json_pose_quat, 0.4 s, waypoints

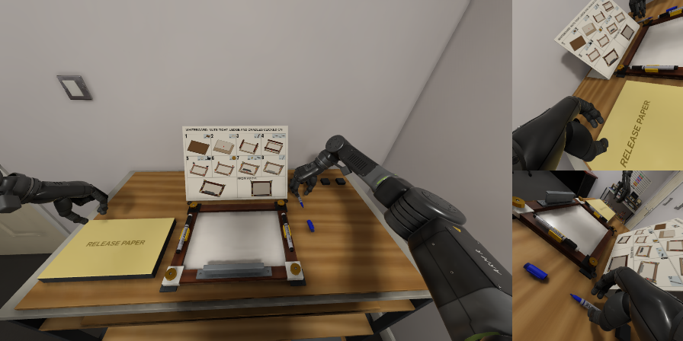R 612 -272 57, 0 0 -100, 6 100 0, 23, tips 15 28 124, 24 66 126, 7 66 125, -10 40 66, -21 39 59. L 520 405 135, 0 0 -100, -79 61 0, 26, tips 15 -26 124, 23 -67 125, 6 -68 125, -10 -40 66, -21 -39 59. Base. Head -8 30. Camera 135 -12 533, 80 -12 -59, -14 -99 1
{"right": {"position": [0.612, -0.272, 0.057], "rotation": [0.001, -0.028, -1.000, -0.002], "gripper": 0.023, "thumb": [0.015, 0.028, 0.124], "index": [0.024, 0.066, 0.126], "middle": [0.007, 0.066, 0.125], "ring": [-0.010, 0.040, 0.066], "little": [-0.021, 0.039, 0.059]}, "left": {"position": [0.520, 0.405, 0.135], "rotation": [0.001, 0.442, -0.897, 0.001], "gripper": 0.026, "thumb": [0.015, -0.026, 0.124], "index": [0.023, -0.067, 0.125], "middle": [0.006, -0.068, 0.125], "ring": [-0.010, -0.040, 0.066], "little": [-0.021, -0.039, 0.059]}, "base": [0.000, 0.000, 0.000], "head": [-0.139, 0.523]}

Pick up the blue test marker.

{"right": {"position": [0.611, -0.272, 0.025], "rotation": [-0.003, -0.024, -1.000, -0.001], "index": [0.023, 0.066, 0.126], "little": [-0.022, 0.039, 0.059]}, "left": {"position": [0.520, 0.404, 0.135], "gripper": 0.027, "index": [0.023, -0.068, 0.125], "ring": [-0.010, -0.040, 0.065]}, "head": [-0.140, 0.523]}
